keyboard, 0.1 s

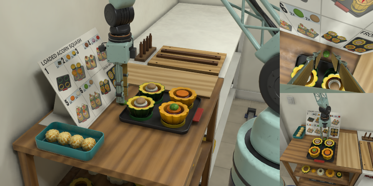R -76 666 1220, 0 100 0, 20 0 98, 48. Base. Camera 713, 0 48 88, 100 0 0

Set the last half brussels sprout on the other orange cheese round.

> d1 f4
